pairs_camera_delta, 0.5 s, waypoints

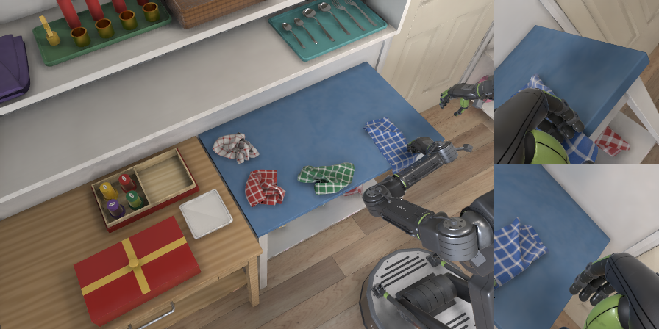R 772 -212 1546, 3 54 84, -67 -62 42, 40, tips 15 19 124, 21 74 125, 4 74 126, -12 75 121, -28 77 110. L 701 -34 1641, 4 51 86, 15 85 -51, 35, tips 15 -21 124, 21 -72 126, 4 -72 125, -12 -72 122, -28 -74 109. Base. Camera 2206, -4 -54 -84

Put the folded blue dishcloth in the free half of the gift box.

R: position x=+0 y=+0 z=+0 grip=-1 thumb thumb_x=+0 thumb_y=+0 thumb_z=+0 index index_x=+0 index_y=+0 index_z=+0 middle middle_x=+0 middle_y=+0 middle_z=+0 ring ring_x=+0 ring_y=+0 ring_z=+0 little little_x=+0 little_y=+0 little_z=+0 | L: position x=-21 y=-7 z=-37 rotation rx=+8.3 ry=-1.2 rz=-0.1 grip=+14 thumb thumb_x=+0 thumb_y=+7 thumb_z=+0 index index_x=+0 index_y=-7 index_z=+0 middle middle_x=+0 middle_y=-7 middle_z=+0 ring ring_x=+0 ring_y=-8 ring_z=+0 little little_x=+0 little_y=-8 little_z=+0
